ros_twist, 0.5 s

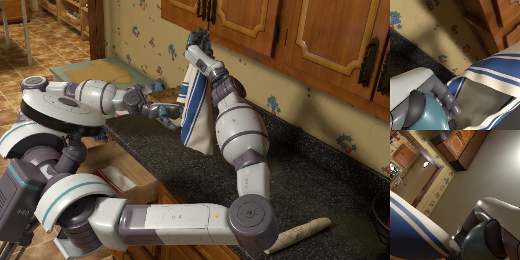R 647 -5 1503, 65 65 39, -76 54 38, 0, tips 20 48 154, 30 62 155, 6 59 153. L 627 75 1133, -26 -95 -14, -96 26 0, 28, tips 22 -34 153, 30 -82 155, 6 -82 154. Base. Camera -306 -1171 1957, 55 68 -47, 79 -60 6

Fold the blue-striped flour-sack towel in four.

right_twist: {linear: {x: 0.000, y: 0.000, z: 0.000}, angular: {x: 0.00, y: 0.00, z: 0.00}}
right_gripper: {position: 0.000}
right_thumb: {thumb_x: 0.000, thumb_y: 0.000, thumb_z: 0.000}
right_index: {index_x: 0.000, index_y: 0.000, index_z: 0.000}
right_middle: {middle_x: 0.000, middle_y: 0.000, middle_z: 0.000}
left_twist: {linear: {x: -0.028, y: -0.052, z: 0.000}, angular: {x: 0.00, y: 0.00, z: -0.12}}
left_gripper: {position: 0.028}
left_thumb: {thumb_x: 0.000, thumb_y: 0.000, thumb_z: 0.000}
left_index: {index_x: 0.000, index_y: 0.000, index_z: 0.000}
left_middle: {middle_x: 0.000, middle_y: 0.000, middle_z: 0.000}
cmd_vel: {linear: {x: 0.000, y: 0.000}, angular: {z: 0.000}}
